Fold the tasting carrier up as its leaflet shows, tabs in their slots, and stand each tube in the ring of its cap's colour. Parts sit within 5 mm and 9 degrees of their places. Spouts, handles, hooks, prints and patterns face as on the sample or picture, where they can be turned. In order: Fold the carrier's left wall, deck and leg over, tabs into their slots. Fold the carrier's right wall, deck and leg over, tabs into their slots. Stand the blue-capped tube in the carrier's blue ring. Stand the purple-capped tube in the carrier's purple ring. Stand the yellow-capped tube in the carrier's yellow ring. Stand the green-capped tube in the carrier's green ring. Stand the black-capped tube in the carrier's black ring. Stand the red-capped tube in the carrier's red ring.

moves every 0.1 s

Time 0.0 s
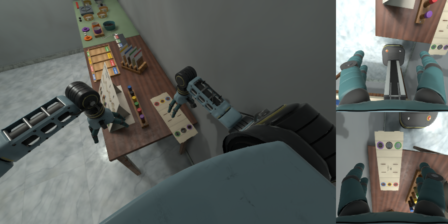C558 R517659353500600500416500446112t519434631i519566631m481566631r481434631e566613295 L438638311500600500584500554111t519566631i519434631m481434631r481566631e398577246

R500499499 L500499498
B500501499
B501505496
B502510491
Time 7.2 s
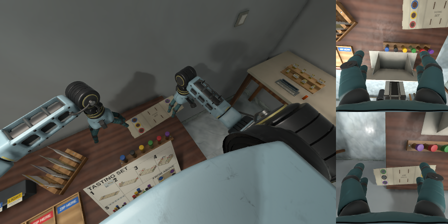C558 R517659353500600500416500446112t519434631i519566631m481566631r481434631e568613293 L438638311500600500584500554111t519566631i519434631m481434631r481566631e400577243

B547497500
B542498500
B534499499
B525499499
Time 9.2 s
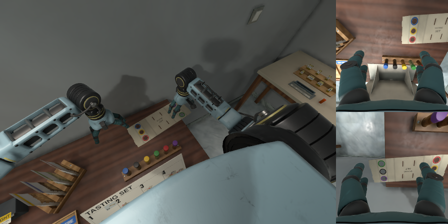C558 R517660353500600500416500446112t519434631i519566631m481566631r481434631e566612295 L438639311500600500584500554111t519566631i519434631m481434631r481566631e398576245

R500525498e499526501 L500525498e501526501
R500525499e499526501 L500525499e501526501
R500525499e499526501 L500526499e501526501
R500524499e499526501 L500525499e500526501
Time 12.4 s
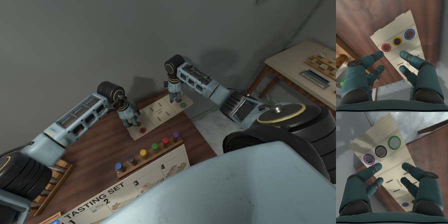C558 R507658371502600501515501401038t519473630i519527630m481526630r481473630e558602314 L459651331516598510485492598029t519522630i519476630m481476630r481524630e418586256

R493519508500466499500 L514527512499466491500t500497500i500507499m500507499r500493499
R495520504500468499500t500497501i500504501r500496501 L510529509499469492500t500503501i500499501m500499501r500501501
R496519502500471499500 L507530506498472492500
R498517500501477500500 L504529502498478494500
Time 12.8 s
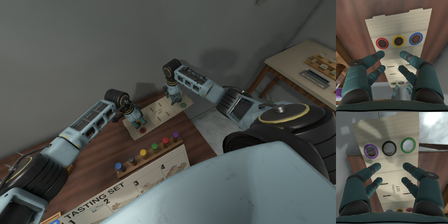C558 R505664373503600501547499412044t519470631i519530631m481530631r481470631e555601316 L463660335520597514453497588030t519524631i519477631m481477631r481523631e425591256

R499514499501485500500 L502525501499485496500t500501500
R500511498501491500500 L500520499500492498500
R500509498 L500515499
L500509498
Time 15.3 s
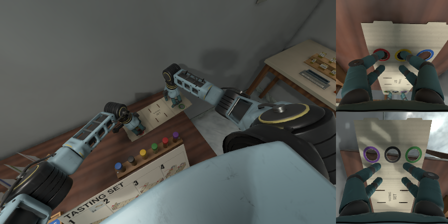C558 R504670373503600502559500420045t519469631i519531631m481530631r481469631e553601316 L459673332523596516441500581032t518525631i519476631m481476631r481524631e424596252

L460502470
R500499498 L458502468
R500500498 L458502468t500500501i500498501
L460502469
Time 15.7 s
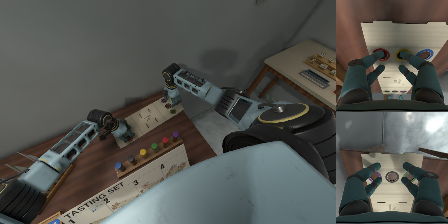C558 R505670373503600502559500420045t519469631i519531631m481530631r481469631e554601316 L445673322523596517441500580032t518524631i519476631m481476631r481524631e411598242

L463502472
L470502476
L477501482t501501500
R500500499 L484494488499500501500
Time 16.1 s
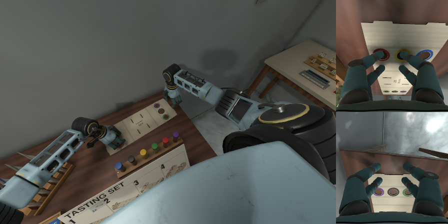C558 R505670373503600502559500420045t519469631i519531631m481530631r481469631e554601316 L434673314523596517441500580033t518524631i519475631m481476631r481524631e403597234

L487487491498500502500
L476487488495500506500
L461492482492500511500i500501500
L450498477489500515500
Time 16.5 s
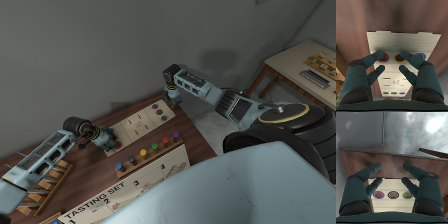C558 R505670373503600502559500420045t519469631i519531631m481530631r481469631e554601316 L426670310517598512441500580034t519525631i519475632m481476631r481524631e399595231

L446501477488500516500
L454501480490500514500
R500500499 L464501485492500511500
L480500490
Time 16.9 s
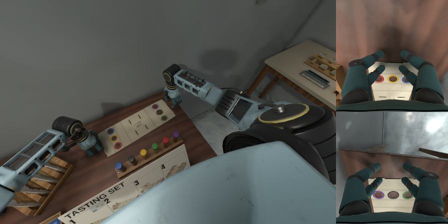C558 R505670373503600502559500420045t519469631i519531631m481530631r481469631e554601316 L411670303502600501441500580033t519525631i519475632m481476631r481524631e396591231

hold
hold
hold
L500500499
R501500498500501500500 L500501499500501501500t499505500i500495500m500494500r500506500
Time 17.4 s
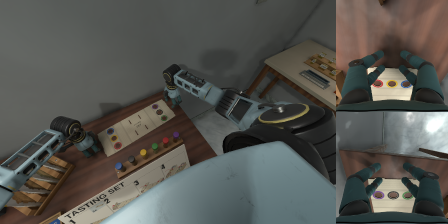C558 R505671373503600502559500420045t519469631i519531631m481530631r481469631e554601316 L407670302498600498441500580034t519525631i519475632m481476631r481524631e396591231

R501504496 L500505501t499506500i500494500
R502509494500502500500 L501510502500502501500
R502512494500502500500 L501513503t500502500m500497500r500503500
R502512496 L501513502
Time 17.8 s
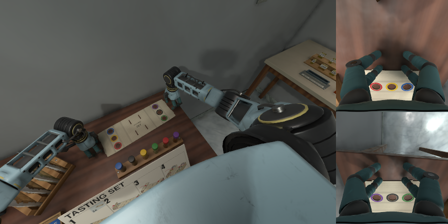C558 R505674372503600502558500418045t519469631i519531631m481530631r481469631e554602315 L407674303497600498442500582044t518530631i519470632m481470631r481530631e397592232

R501508498 L500508500500501500500
L501504499
R500503499
hold
Rm500501501
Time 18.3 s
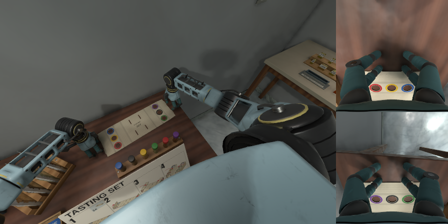C557 R505675372502600502557500418045t519470631i519531631m481530631r481469631e553603315 L407675304497600498443500582044t518530631i519470632m481470631r481530631e398592234

Rm500501501
R499502498500500499500 L501503499m500498501
R498501497501500498500m500502501 L502502500
R496500496502500497500 L505502502
R496499496 L509501505
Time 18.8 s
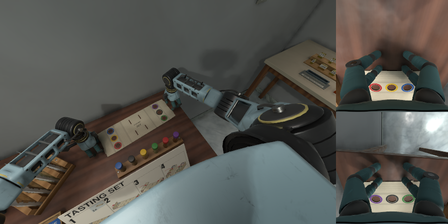C557 R505674371504600503557500418045t519470631i519531631m481530631r481469631e553603315 L408674304497600498443500582044t518530631i519470632m481470631r481530631e398592234

L511501506
L512501507
L514496507501500499500
L514491508502500498500
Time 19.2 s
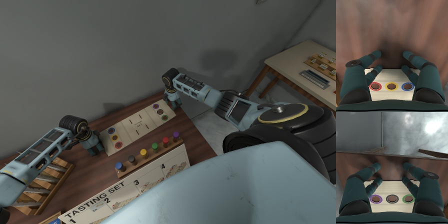C558 R506674372506600504557500418045t519470631i519531631m481531631r481470631e554603315 L410674305497600497443500582044t518530631i519470632m481470631r481530631e400592236

Rm500501500 L513485508503500497500r500501500
L512481507
L511482506503500497500
L511485505
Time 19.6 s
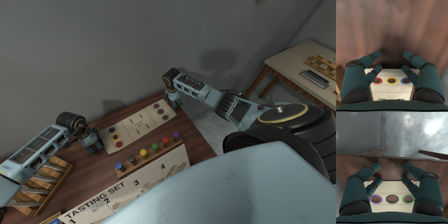C558 R506674372507600505557500418045t519470631i519531631m481531631r481469631e554602315 L411669306498600499443500582044t518530631i519470632m481470631r481530631e398591235

L512487507m500498500
Rm500501500 L512488506
L499494498r500502501
L485502488m500499500
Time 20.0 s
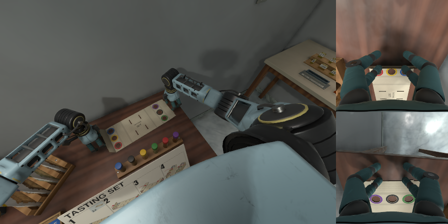C558 R504674371506600504557500418045t519470631i519531631m481531631r481470631e553603315 L413665307499600500443499582044t518530631i519470632m481469631r481530631e397590235

L477514483
R499500498500500500500 L480521484
L492521492m500501500r500499500
R501500499m500500499 L503514500m500501500
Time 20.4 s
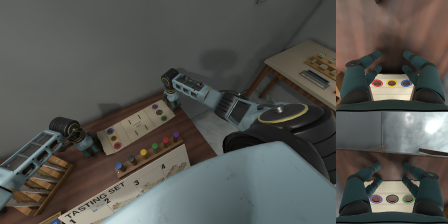C558 R505674371505600504557500418045t519470631i519531631m481531631r481470631e554603315 L408671303500600500443500582044t518530631i519470632m481469631r481532632e396591231

Rr500499500 L510502507
L513493509
Rm500499500 L514487509
L516485510
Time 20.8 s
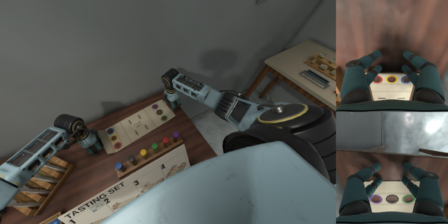C558 R505674371505600504557500418045t519470631i519531631m481531630r481469631e554603315 L411670306499600500443500582044t518530631i519470632m481469631r481531632e398591233

Rm500500501 L521486513
Rm500500501 L526490517
L534498522r500500499
L535505523
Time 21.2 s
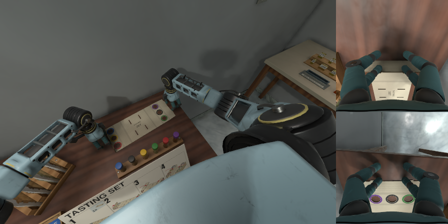C558 R505674371506600504557500418045t519470631i519531631m481530631r481469631e554603315 L418667311500600500443500582044t518530631i519470632m481469631r481531631e401591239

L517500511
L495491495
L478491483
L473500479m500501500
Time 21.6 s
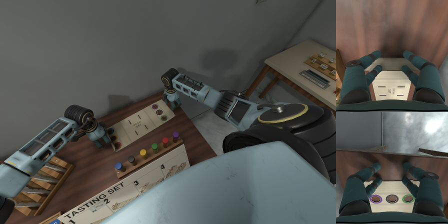C558 R504674371505600503557500418045t519470631i519531631m481530631r481469631e553603315 L419665311499600500443499582044t518530631i519470632m481469631r481531631e401591239

L481514485499500501500
L491524493498500503500
L502526501498500503500
L508521504m500499500r500500501
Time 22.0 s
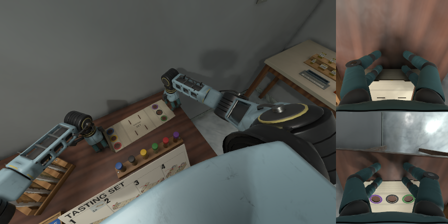C558 R504674371505600504557500418045t519470631i519531631m481530631r481469631e553603315 L416673309497600498443500582044t518530631i519470632m481470631r481531631e402592238

Rr500501500 L512512506
L513505508
L513502508
L512502507500500500500
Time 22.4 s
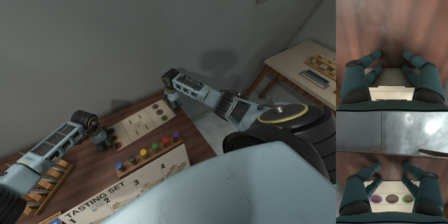C557 R505674372506600504557500418045t519470631i519531631m481531631r481469631e553603315 L418674311497600498443500582044t518530631i519470632m481469631r481530631e405593242

L511502506
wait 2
Lm500501501
hold
L508501503
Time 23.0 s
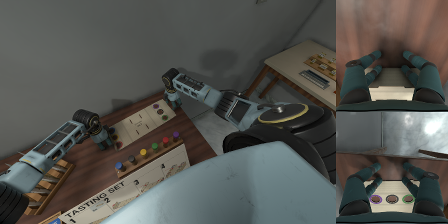C557 R506674372507600504557500418045t519470631i519531631m481531631r481469631e553603315 L419674312496600498443500582044t518530631i519470632m481469631r481530631e406593243

L509496505501500498500
L511491506502500498500
L512485507503500497500
L512481506503500497500
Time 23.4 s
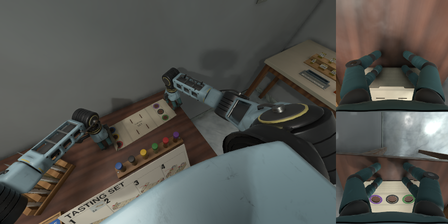C558 R506674372507600504557500418045t519470631i519531631m481531631r481469631e554602315 L420673312497600498443500582044t518530631i519470632m481469632r481531631e406593242

Rm500500499 L512481505
L511483505
L511485506
L513488508m500500499
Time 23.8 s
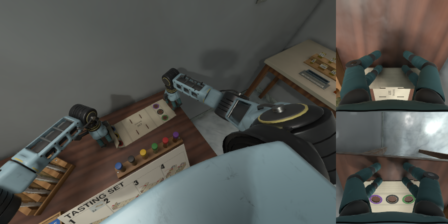C558 R506674372506600505557500418045t519470631i519531631m481531631r481469631e553603315 L421667313499600499443500582044t518530631i519470632m481470631r481531631e403591242

L517492511
L520495513
L515496509
Rr500500501 L507495503
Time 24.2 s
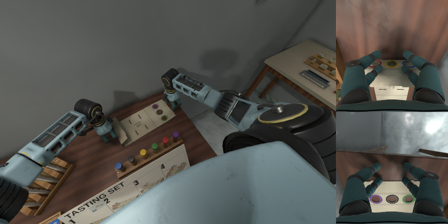C558 R505674371506600504557500418045t519470631i519531631m481531631r481470631e553603315 L427664317499600500443500582044t518530631i519470632m481470630r481531631e407590246

Rm500499501 L492492492m500499501
L479491484
L468499477r500500499
L465510475
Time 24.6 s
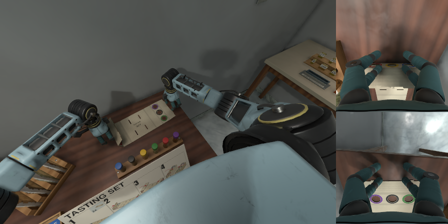C558 R504674371505600504557500418045t519470631i519531631m481531631r481470632e553603314 L423662313499600500443499582044t518530631i519470632m481469631r481531631e402589241

L475524481
L490530492
L509524505r500500501
L521512514499500501500
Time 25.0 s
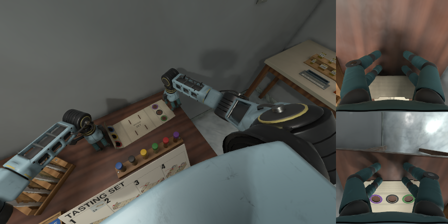C558 R505674371505600504557500418045t519470631i519531631m481530631r481470632e554603315 L417670310500600500443500582044t518530631i519470632m481469631r481531631e402592239

L526509516499500502500
Rr500499500 L524511515498500503500
Rm500500499r500500499 L523514514499500502500m500501500
Rr500500499 L523516513
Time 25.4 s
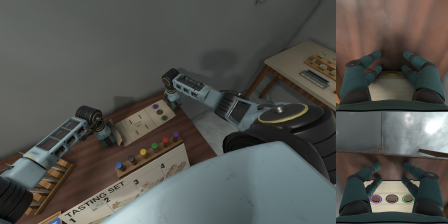C557 R505674372506600504557500418045t519470631i519531631m481530631r481469632e553603315 L424673316498600498443500582044t518530631i519470632m481469631r481531631e409593246

L517508512
L514501508
L511496505501500499500r500501500
L509490504
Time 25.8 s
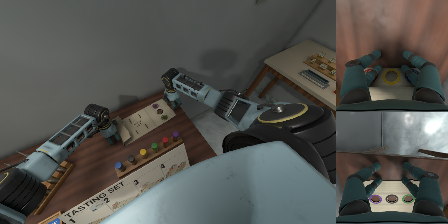C557 R506674372506600504557500418045t519470631i519531631m481530631r481469631e554603315 L428674318497600498443500582044t518530631i519470632m481469631r481530631e414593249

L508483504502500497500
Rm500500501 L509479504502500497500
L510480505r500501500
L509483505
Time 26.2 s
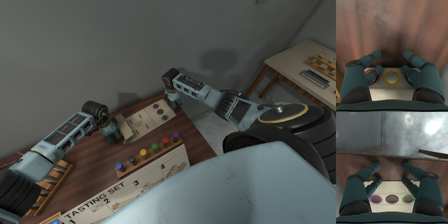C558 R506674372506600504557500418045t519470631i519531631m481530631r481469631e554603315 L430668319499600499443500582044t518530631i519470632m481470631r481530631e411592248

L507490503
L504495501
Rm500501500
hold
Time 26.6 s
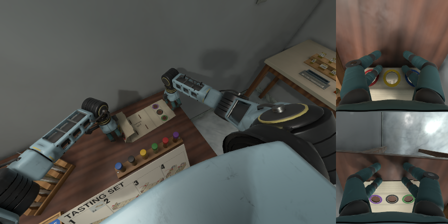C558 R505674371506600504557500418045t519470631i519531631m481530631r481469631e553603315 L431666320499600499443500582044t518530631i519470632m481470631r481531631e411591249

Rr500500501
hold
L498500498501500499500t500508500i500492500m500492501r500509501
Rm500501500 L489501491502500498500m500490500r500510500
